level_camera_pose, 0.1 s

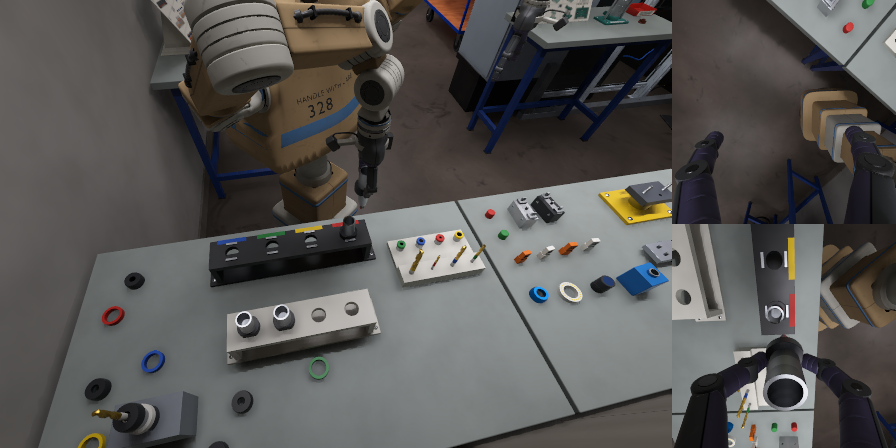R 75 487 467, 0 100 0, -12 0 99, 31, tips 0 -24 146, 0 24 146. L 486 404 855, 0 100 0, -64 0 -77, 126, tips 0 75 146, 0 -74 147. Base. Camera 738, 2 81 59, 100 -2 0
R519622367500600500488500599031t500500500i500500500 L621601464500600500436500423126t500500500i500500500 B500500500

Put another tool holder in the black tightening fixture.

R519621367500600501488500599016t500527488i500461481 L622601464500600500436500423126 B506505454
